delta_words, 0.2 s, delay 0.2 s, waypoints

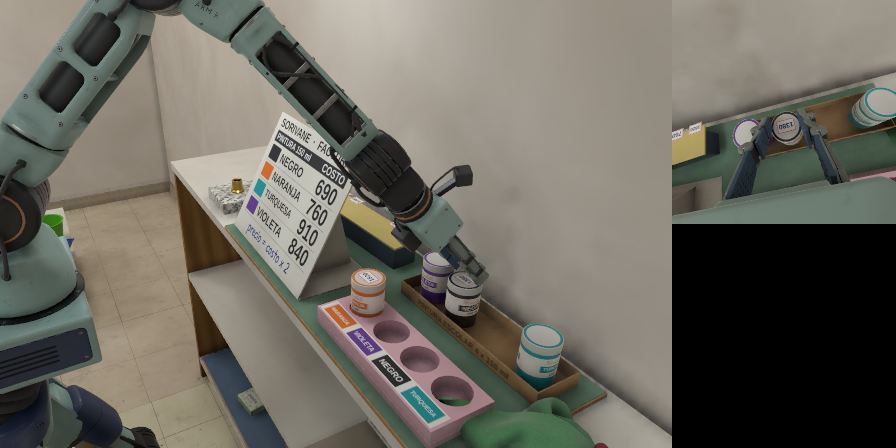R 218 470 768, 57 76 32, 49 0 -87, 46. Base. Camera 597, 1 46 89, 100 -1 0

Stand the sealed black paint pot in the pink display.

R tipaway 0 open 16
